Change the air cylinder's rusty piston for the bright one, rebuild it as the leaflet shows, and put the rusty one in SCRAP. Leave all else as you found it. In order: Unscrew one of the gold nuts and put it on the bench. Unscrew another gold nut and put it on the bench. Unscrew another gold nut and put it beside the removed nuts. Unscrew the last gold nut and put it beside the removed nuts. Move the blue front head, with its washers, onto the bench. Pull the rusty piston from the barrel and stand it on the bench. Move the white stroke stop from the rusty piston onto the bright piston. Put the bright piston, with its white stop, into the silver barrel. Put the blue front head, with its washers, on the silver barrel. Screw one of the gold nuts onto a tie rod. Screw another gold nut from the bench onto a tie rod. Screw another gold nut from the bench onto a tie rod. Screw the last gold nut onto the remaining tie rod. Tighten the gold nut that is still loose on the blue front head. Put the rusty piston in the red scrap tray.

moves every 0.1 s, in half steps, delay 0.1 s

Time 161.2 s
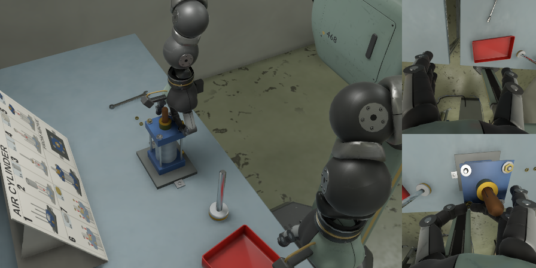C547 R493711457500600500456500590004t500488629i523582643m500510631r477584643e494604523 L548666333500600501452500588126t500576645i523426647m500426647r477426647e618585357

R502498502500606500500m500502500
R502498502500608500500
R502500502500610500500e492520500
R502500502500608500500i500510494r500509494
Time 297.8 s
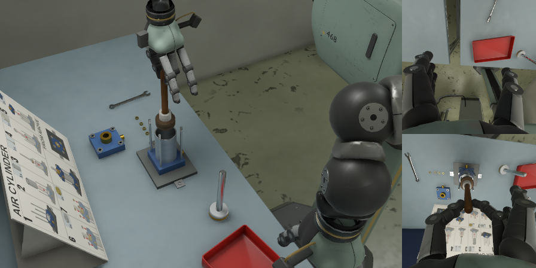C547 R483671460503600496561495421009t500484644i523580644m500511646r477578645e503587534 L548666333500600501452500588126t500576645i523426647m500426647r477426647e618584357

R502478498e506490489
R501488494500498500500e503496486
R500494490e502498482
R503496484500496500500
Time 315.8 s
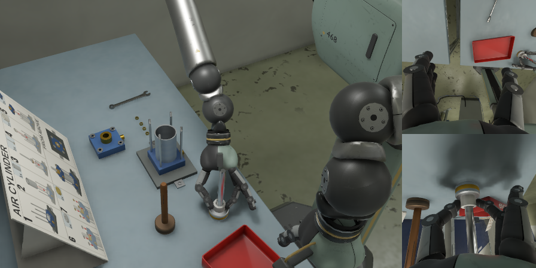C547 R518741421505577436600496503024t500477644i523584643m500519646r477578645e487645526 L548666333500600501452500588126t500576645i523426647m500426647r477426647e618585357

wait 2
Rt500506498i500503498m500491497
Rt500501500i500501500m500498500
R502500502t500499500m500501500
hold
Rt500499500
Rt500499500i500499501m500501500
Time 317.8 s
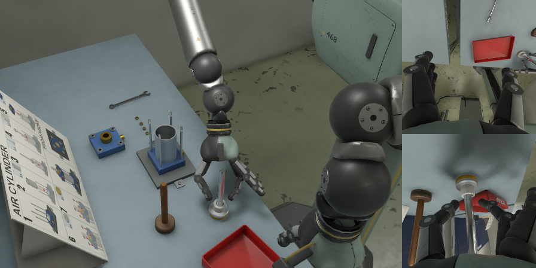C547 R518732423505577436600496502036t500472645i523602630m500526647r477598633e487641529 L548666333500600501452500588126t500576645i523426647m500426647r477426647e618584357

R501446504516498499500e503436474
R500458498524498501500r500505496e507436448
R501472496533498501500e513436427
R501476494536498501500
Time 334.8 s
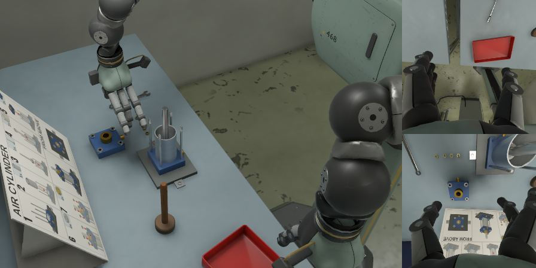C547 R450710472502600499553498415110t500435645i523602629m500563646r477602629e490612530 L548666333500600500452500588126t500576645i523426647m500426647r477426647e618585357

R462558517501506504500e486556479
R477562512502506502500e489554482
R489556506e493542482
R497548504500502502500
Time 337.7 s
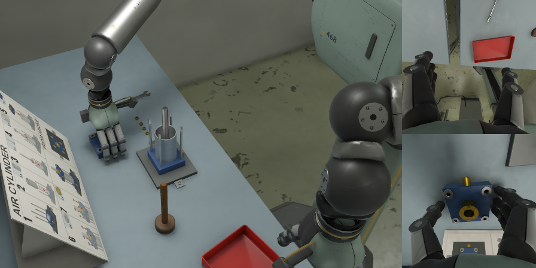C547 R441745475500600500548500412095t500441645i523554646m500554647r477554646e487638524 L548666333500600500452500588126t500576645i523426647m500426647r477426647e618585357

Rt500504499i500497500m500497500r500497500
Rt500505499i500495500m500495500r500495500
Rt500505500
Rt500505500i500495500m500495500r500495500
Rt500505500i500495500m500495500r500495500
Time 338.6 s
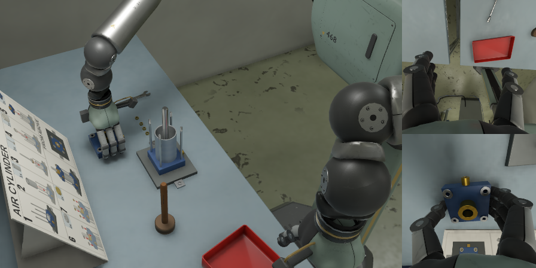C547 R441744475500600500548500412076t500450645i523544646m500544647r477544646e487638524 L548666333500600501452500588126t500576645i523426647m500426647r477426647e618585357

Rt500510500i500494500m500495500r500494500
Rt500520498i500489499m500490499r500489499
Rt500526497i500486499m500486499r500486499
Rm500486499
Rt500526497i500485499m500484499r500485499
Rm500484498
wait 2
R502486502
R502472502
R502456500
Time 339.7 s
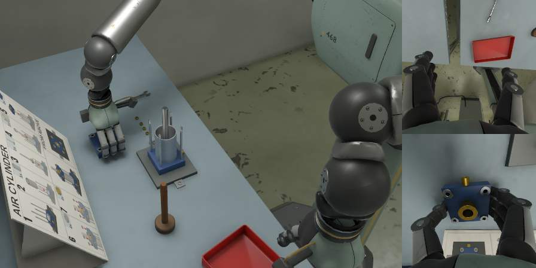C547 R441744475500600500548500412072t500453645i523542647m500542647r477542647e487637524 L548666333500600501452500588126t500576645i523426647m500426647r477426647e618585357

R504444501
R502436500
R502434500
R502426502
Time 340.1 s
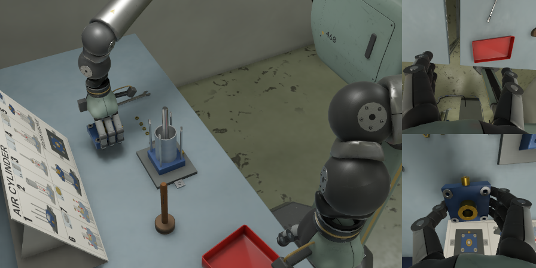C547 R441733475500600500548500412072t500452645i523542647m500542647r477542647e487631526 L548666333500600500452500588126t500576645i523426647m500426647r477426647e618585357

R502420500
R504418501
R506418501e507456493
R508422500e508458491
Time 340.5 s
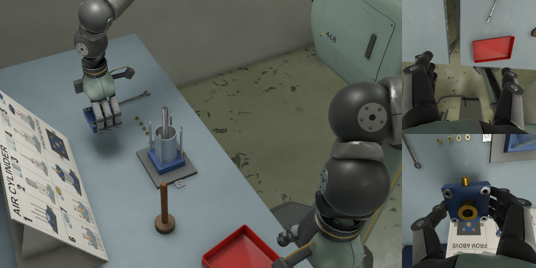C547 R441717475500600500548500412072t500452645i523542647m500542647r477542647e488623529 L547666333500600501452500588126t500576645i523426647m500426647r477426647e618585357

R513428497e510456490
R519438496e512456492
R526446493e511462494
R535454491e511466496
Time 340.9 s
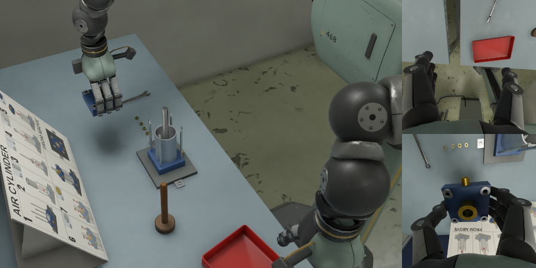C547 R443702474500600500548500412072t500452645i523542647m500542647r477542647e490612530 L548666333500600501452500588126t500576645i523426647m500426647r477426647e618584357

R541458488e513464497
R550462484e513468498
R559466481e508478500
R563470480e508478500
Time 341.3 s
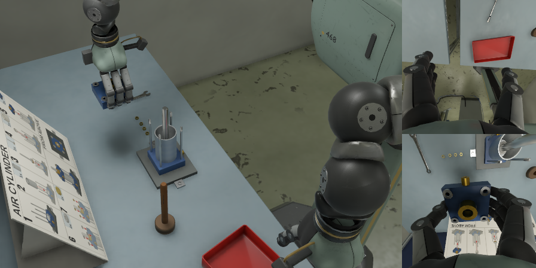C547 R452694471500600500548500412072t500452645i523542647m500542647r477542647e493605531 L547666333500600501452500588126t500576645i523426647m500426647r477426647e618585357

R565472481e513468495
R563474480e514472493
R563476480e509482494
R559482481e506490493
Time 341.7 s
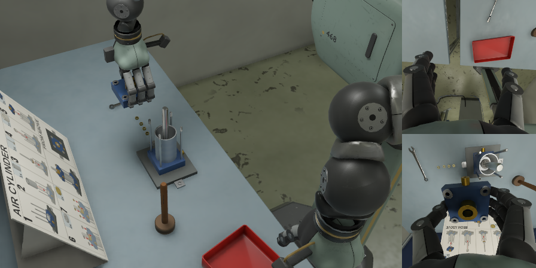C547 R465688466500600500548500412072t500452645i523542647m500542647r477542647e496599532 L548666333500600501452500588126t500576645i523426647m500426647r477426647e618584357

R552488484e502494490
R546494487e502496490
R539496490e507488487
R532496492e509484487
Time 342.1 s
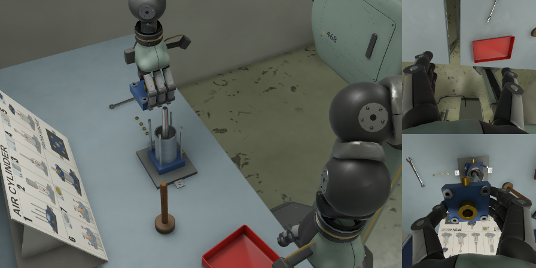C547 R476686462500600500548500412072t500452645i523542647m500542647r477542647e497597532 L548666333500600501452500588126t500576645i523426647m500426647r477426647e618584357

R526494495500502500500e507486487
R519496496e504492491
R515496499
R508500500
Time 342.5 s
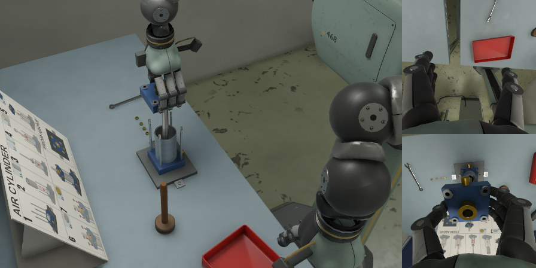C547 R482686460500600500547500412072t500452645i523542647m500542647r477542647e499594530 L548666333500600501452500588126t500576645i523426647m500426647r477426647e618584357

R504504501
R504508503
R504508503
hold
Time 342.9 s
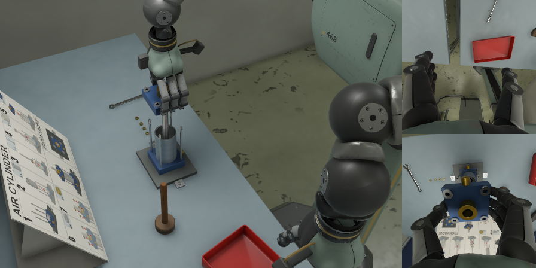C547 R483688460500600500547500412072t500452645i523542647m500542647r477542647e498594530 L548666333500600501452500588126t500576645i523426647m500426647r477426647e618585357

hold
hold
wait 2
R504498503
R506502501
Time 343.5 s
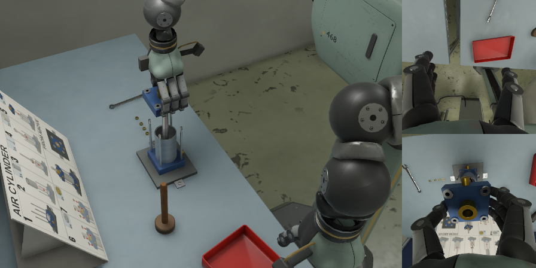C547 R483689460500600500547500412072t500452645i523542647m500542647r477542647e498595530 L548666333500600501452500588126t500576645i523426647m500426647r477426647e618584357

R506506501
R504506503
R504506503
R504508503
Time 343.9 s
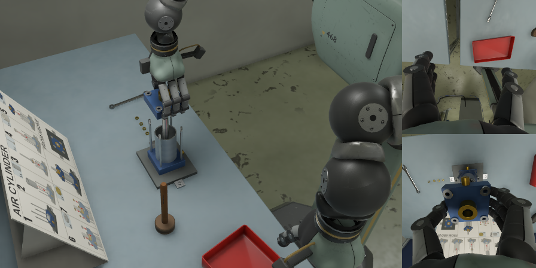C547 R484691460500600500547500412072t500452645i523542647m500542647r477542647e497596530 L548666333500600501452500588126t500576645i523426647m500426647r477426647e618584357

R502508502
R501506504
R502506502
R504508503
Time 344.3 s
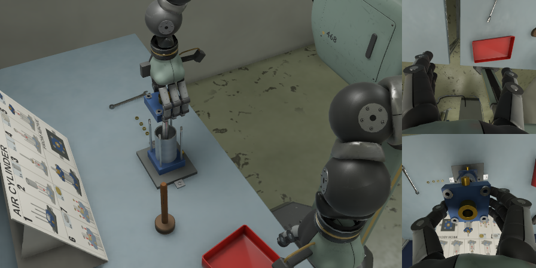C547 R484693460500600500547500412072t500452645i523542647m500542647r477542647e497597530 L548666333500600501452500588126t500576645i523426647m500426647r477426647e618584357

R502508502
R502506502
R502506502
R504508503
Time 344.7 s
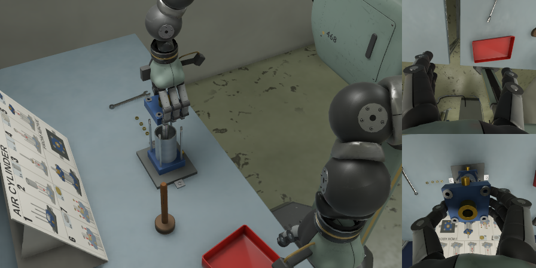C547 R484696460500600500547500412072t500452645i523542647m500542647r477542647e496598529 L548666333500600501452500588126t500576645i523426647m500426647r477426647e618584357

R504508503
R502506502
R502506502
R502506502
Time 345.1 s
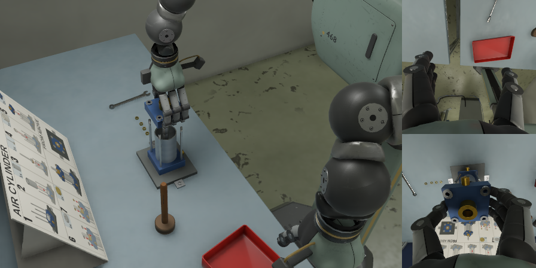C547 R484698460500600500547500412072t500452645i523542647m500542647r477542647e495600529 L548666333500600501452500588126t500576645i523426647m500426647r477426647e618584357

R502508502
R504508503
R504506503
R502506502
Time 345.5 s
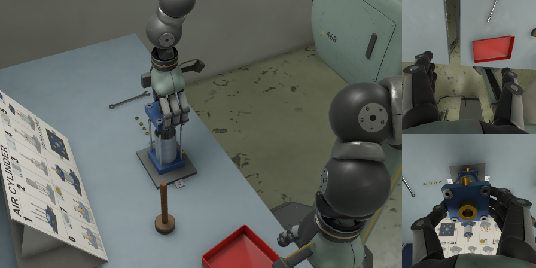C547 R484701460500600500547500412072t500452645i523542647m500542647r477542647e495601529 L548666333500600501452500588126t500576645i523426647m500426647r477426647e618584357

R502508502
R502508502e499502494
R504508503e499502494
R504506503e497506495
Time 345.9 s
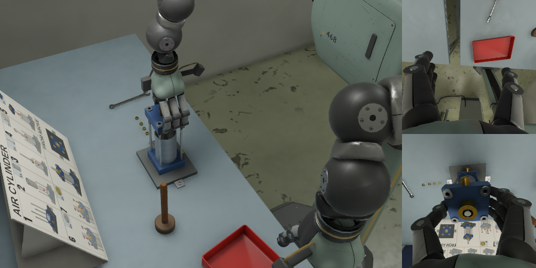C547 R484703460500600500547500412072t500452645i523542647m500542647r477542647e494602528 L548666333500600501452500588126t500576645i523426647m500426647r477426647e618585357

R502506502e497506495
R502506502e497506493
R502508502e497506493
R502508502e497506495
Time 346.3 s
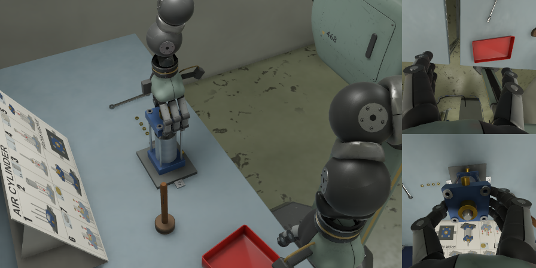C547 R484706460500600500547500412072t500452645i523542647m500542647r477542647e494603528 L548666333500600501452500588126t500576645i523426647m500426647r477426647e618584357

R502508502e497506495
R504508503e497508495
R504506503e497508495
R504506503e499504496
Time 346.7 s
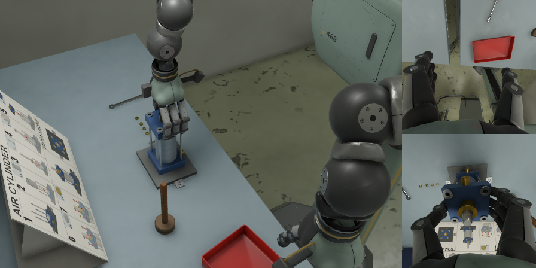C547 R484708460500600500547500412072t500452645i523542647m500542647r477542647e493605527 L548666333500600501452500588126t500576645i523426647m500426647r477426647e618584357

R504508503
R504508503
R504506503
R504508503
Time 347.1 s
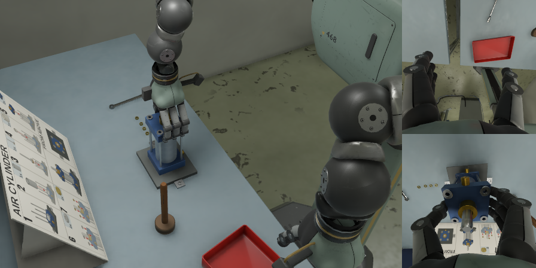C547 R484711460500600500547500412072t500452645i523542647m500542647r477542647e493606527 L548666333500600501452500588126t500576645i523426647m500426647r477426647e618584357

R504508503
R504508503
R504508503
R504508503
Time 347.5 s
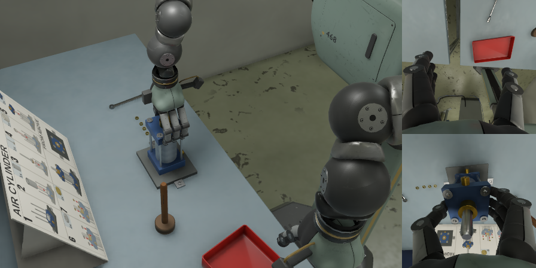C547 R484713460500600500547500412072t500452645i523542647m500542647r477542647e492607526 L547666333500600501452500588126t500576645i523426647m500426647r477426647e618584357

R504508503
R504504503
R502496502
hold
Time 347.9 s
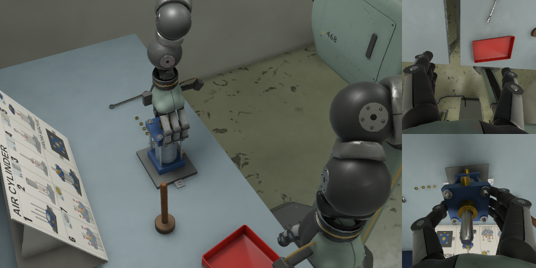C547 R484714460500600500547500412072t500452645i523542647m500542646r477542647e492608526 L548666333500600500452500588126t500576645i523426647m500426647r477426647e618584357

hold
R504496503
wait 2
R504498503t500524498i500490500m500487499r500490500
Rt500512502i500500501m500496502r500500501
Rt500496505i500528500m500507503r500529500
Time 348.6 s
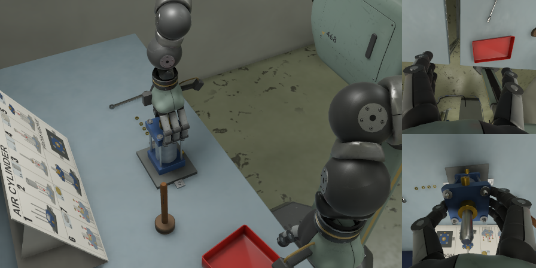C547 R484714460500600500547500412072t500452645i523543647m500542647r477543647e492608526 L548666333500600501452500588126t500576645i523426647m500426647r477426647e618584357

Rt500479502i500546492m500524501r500548491
Rt500473498i500551483m500528499r500551482
Rt500478496i500529487r500533483
R500500502i500516489m500511498
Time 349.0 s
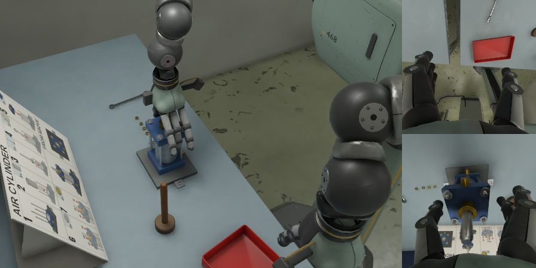C547 R484714460500600500547500412116t500433647i523591638m500567648r477592637e492608526 L548666333500600501452500588126t500576645i523426647m500426647r477426647e618585357

Ri500508493r500507495
Rt500497499
R502488502t500504500m500497500
R502462502t500508500m500494500
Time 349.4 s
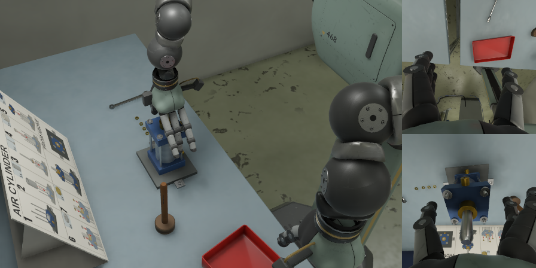C547 R484714460500600500547500412126t500426645i523601630m500574647r477602630e492608526 L548666333500600501452500588126t500576645i523426647m500426647r477426647e618585357

R502438502t500511500m500491500
R502424502t500510499m500490499
R501422504t500508499m500490499
R501434504t500506499m500490499e517464508
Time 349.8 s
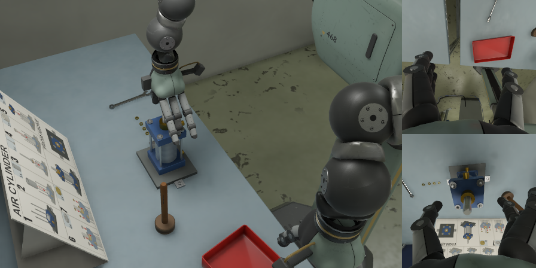C547 R484700460500600500547500412106t500438645i523602629m500562647r477601631e494602528 L548666333500600501452500588126t500576645i523426647m500426647r477426647e618584357

R498448508500496500500t500505500m500490500
R493466515500486500500t500506500m500490500
R487482524500476500500t500507500m500489500
R486496530500468500500t500508500m500489495
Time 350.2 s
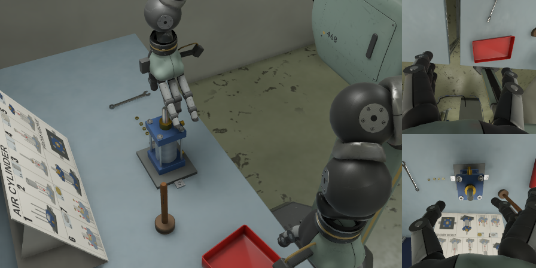C547 R483691462500600499554500416088t500444645i523602629m500550647r477601631e497596531 L548666333500600501452500588126t500576645i523426647m500426647r477426647e618584357

R485504534500464500500t500508500m500489490
R485508534500466500500t500508499m500489487
R483508533500464500500t500508496m500490489
R483508531500464500500t500509493m500490494e503498513
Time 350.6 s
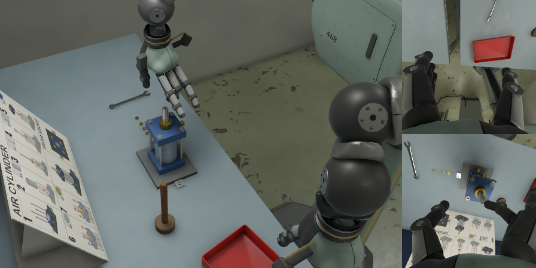C547 R479692468500600499574500433064t500452645i523602629m500534635r477601631e498596537 L548666333500600501452500588126t500576645i523426647m500426647r477426647e618584357

R485508532500466500500t500509490m500490497e503496513
R485510532500464500500t500509488m500491499e499506516
R485510532500464502500t500509490m500490499e494518519
R485512532500466502500t500509494m500495500e492522519
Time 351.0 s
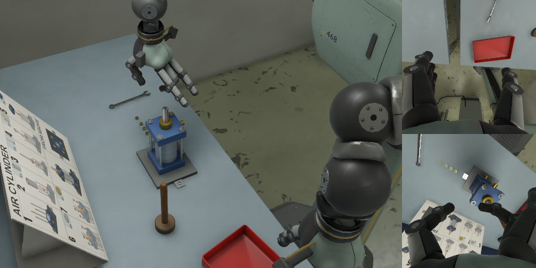C547 R475694475500600499590499456040t500465633i523602629m500523631r477601631e498596541 L548666333500600501452500588126t500576645i523426647m500426647r477426647e618584357

R485514532500464500500t500507498m500495500
R486516530500464500500t500506500m500495500
R487518526500464500500t500506501
R489522524500464500500t500508500e492522511
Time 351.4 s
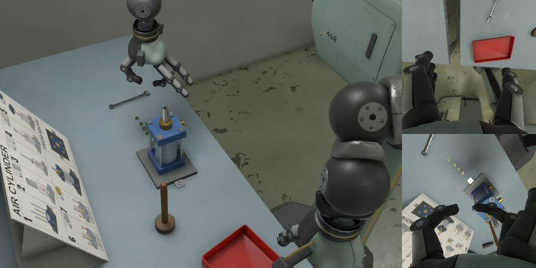C547 R472698481500600499598500482025t500473629i523602629m500516631r477601631e497599547 L548666333500600500452500588126t500576645i523426647m500426647r477426647e618584357

R489524522500464502500t500510500e491528514
R490528520500466502500t500505500
R492530519500466500500t500504500
R495530515500464500500t500499499e489526502
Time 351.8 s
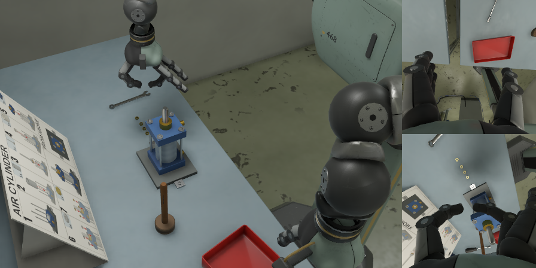C547 R469704486500600500600500509015t500481629i523602629m500514631r477601631e496604550 L548666333500600500452500588126t500576645i523426647m500426647r477426647e618585357

R498532512500464502500t500502498i500499501m500494497r500500499e487534502
R498532508500464502500t500502500i500501500m500499500r500502498e490528500
R499536506500466500500t500502499i500500501m500498499r500502498e489530496
R501542506500470500500t500502500m500503501r500503498e487534493
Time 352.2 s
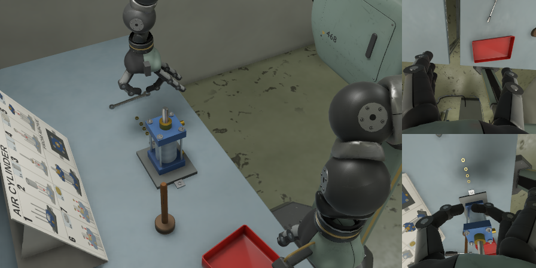C547 R468711488500600500593500536011t500483629i523603629m500512630r477599632e494609551 L548666333500600500452500588126t500576645i523426647m500426647r477426647e618585357

R501556504500476500500i500499501m500502501r500504496e487536493
R502578502500488502500r500503497e483556492
R502592500i500501499e482566488
R502586500
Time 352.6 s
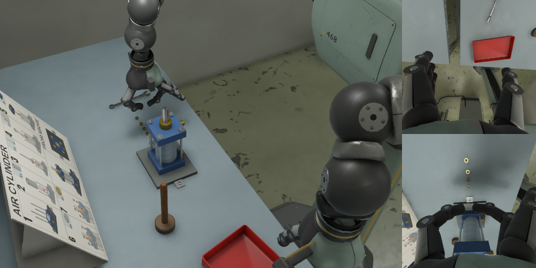C547 R468726488500600500587500549012t500484629i523602630m500514630r477602629e491619550 L548666333500600500452500588126t500576645i523426647m500426647r477426647e618585357

R502576502
R502558502
R504540501
R504518501i500502498
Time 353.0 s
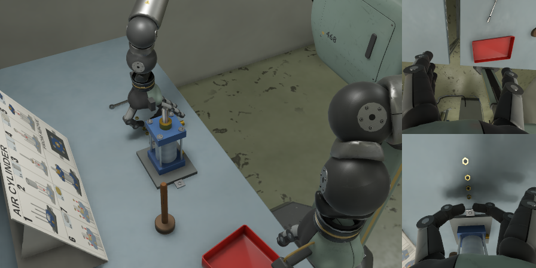C547 R467742488500600500587500549012t500484629i523601631m500514630r477603629e489629547 L547666333500600500452500588126t500576645i523426647m500426647r477426647e618585357

hold
hold
hold
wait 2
R502514500501500496500
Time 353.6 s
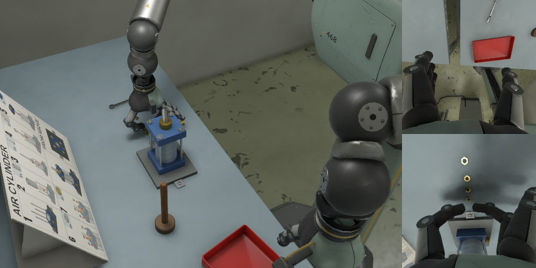C547 R468743488500600500587500549012t500484629i523601631m500514630r477603629e489630547 L548666333500600500452500588126t500576645i523426647m500426647r477426647e618585357

R502528500504500493500e493532482
R500530502e495534487
R500524502
R502512500
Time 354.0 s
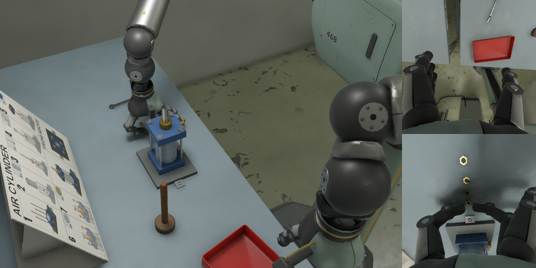C547 R468748488503600502587496549012t500484629i523601631m500514630r477603629e488635545 L548666333500600500452500588126t500576645i523426647m500426647r477426647e618584357

hold
hold
hold
Rt500502500i500502498m500498500
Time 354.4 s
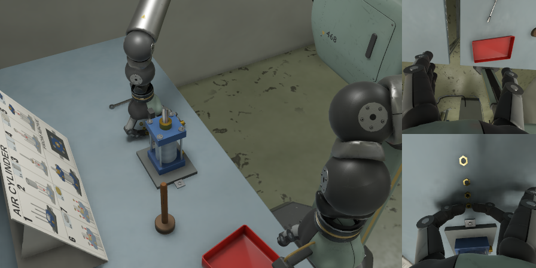C547 R468750488503600502587497549012t500484629i523601631m500514630r477603629e488636544 L548666333500600500452500588126t500576645i523426647m500426647r477426647e618585357

Rt500505500m500495500
hold
Rt500504500m500495500
Rt500504500m500495500
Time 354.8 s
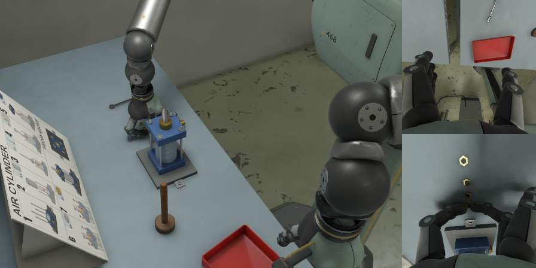C547 R468750488503600502587497549004t500488629i523600631m500510631r477603629e488636544 L548666333500600501452500588126t500576645i523426647m500426647r477426647e618585357

Rt500500499i500502498m500498498r500499501
Rt500502498i500500499m500495496r500496503
Rt500504496i500497503m500492494r500494505
Rt500504497i500494505r500494505
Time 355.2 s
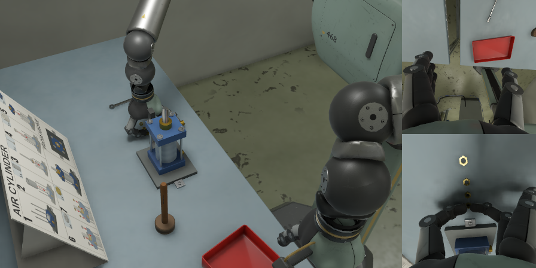C547 R468750488503600502587497549004t500487629i523599633m500509630r477600631e488636544 L548666333500600500452500588126t500576645i523426647m500426647r477426647e618585357

Rt500505497i500494505m500492496r500494505
Ri500494504r500494505
R502494502i500495503r500493505
R502490502i500496503r500493504
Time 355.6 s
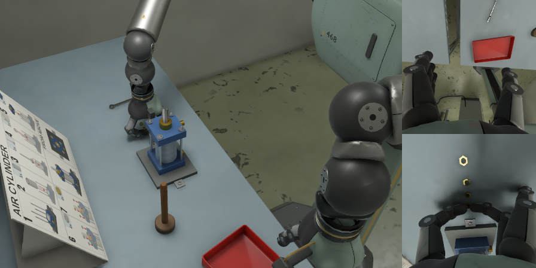C547 R468749488503600502587496549004t500487629i523592638m500509631r477593637e488636544 L548666333500600500452500588126t500576645i523426647m500426647r477426647e618585357

R502486500i500493504r500493504
R502480500r500493504
R500470500i500497501r500493504
R500464502i500497502r500493503
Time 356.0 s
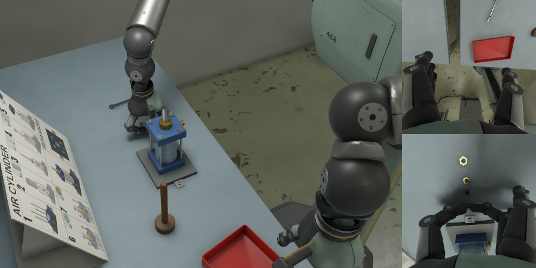C547 R468746488503600502587497549004t500487629i523585642m500509631r477585642e488635545 L548666333500600500452500588126t500576645i523426647m500426647r477426647e618585357

R502476502i500495502r500495502
hold
hold
Ri500497501r500499501
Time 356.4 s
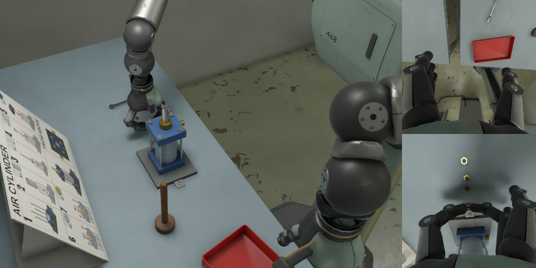C547 R468742488503600502587497549004t500487629i523580644m500509631r477579644e489632547 L548666333500600500452500588126t500576645i523426647m500426647r477426647e618585357

hold
hold
R502470502
R502440502
R504418501
